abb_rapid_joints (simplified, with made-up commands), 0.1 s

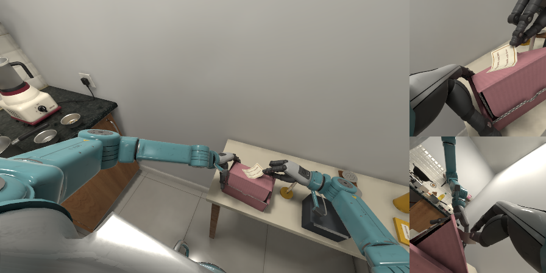R joints 43 12 -37 38 -50 76 69, 494 -31 947, 4 81 -59, 3 59 81, 0, tips 15 37 123, 19 46 124, 7 44 63. L joints 50 37 -83 93 25 -37 79, 478 87 866, -4 -39 -92, -99 10 0, 96, tips 16 31 112, 22 -114 120, 5 -110 124. Torso joints 412. Base. Camera 109 35 1469, 62 30 -73, 43 -90 0
T_ROB_R: MoveAbsJ [42.6,12.4,-37.4,38.2,-50.2,76.2,68.7], v10, fine, tool0;
T_ROB_R: g_MoveTo 0.0;
T_ROB_R: Set_thumb [14.9,36.6,123.1];
T_ROB_R: Set_index [18.8,46.0,123.9];
T_ROB_R: Set_middle [6.6,44.3,63.4];
T_ROB_L: MoveAbsJ [50.2,37.1,-83.3,92.8,24.8,-36.9,79.0], v10, fine, tool0;
T_ROB_L: g_MoveTo 96.0;
T_ROB_L: Set_thumb [16.2,30.6,112.4];
T_ROB_L: Set_index [22.1,-113.5,120.2];
T_ROB_L: Set_middle [4.7,-109.7,123.9];
Set_torso [412.2];
Set_base [0.0,0.0,0.0];

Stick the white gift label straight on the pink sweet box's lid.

T_ROB_R: MoveAbsJ [42.6,12.4,-37.4,38.1,-50.2,76.2,68.7], v10, fine, tool0;
T_ROB_R: Set_thumb [17.0,51.7,118.1];
T_ROB_R: Set_index [19.8,32.2,117.3];
T_ROB_R: Set_middle [6.6,44.7,63.2];
T_ROB_L: MoveAbsJ [50.0,37.1,-83.2,92.8,24.4,-36.8,79.2], v20, fine, tool0;
T_ROB_L: Set_thumb [16.1,32.9,109.7];
T_ROB_L: Set_index [22.1,-115.3,118.7];
T_ROB_L: Set_middle [4.7,-111.6,122.3];
Set_base [-0.1,0.0,0.0];
